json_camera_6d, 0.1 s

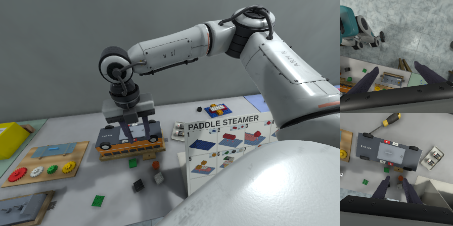R -109 87 422, 1 73 69, 96 -20 20, 48. L -463 278 34, 0 73 68, -84 37 -40, 128. Base. Head -33 43. Camera 531, 0 -73 -68
{"right": {"position": [-0.109, 0.087, 0.422], "rotation": [-0.282, -0.658, 0.698, 0.959, -0.200, 0.199], "gripper": 0.048}, "left": {"position": [-0.463, 0.278, 0.034], "rotation": [0.547, 0.571, -0.612, -0.837, 0.372, -0.401], "gripper": 0.128}, "base": [0.000, 0.000, 0.000], "head": [-0.579, 0.751]}

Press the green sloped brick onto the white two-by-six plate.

{"right": {"position": [-0.146, 0.120, 0.435], "rotation": [-0.274, -0.656, 0.703, 0.962, -0.187, 0.201], "gripper": 0.048}, "left": {"position": [-0.463, 0.278, 0.034], "rotation": [0.547, 0.571, -0.612, -0.837, 0.373, -0.400], "gripper": 0.128}, "base": [0.000, 0.000, 0.000], "head": [-0.577, 0.751]}
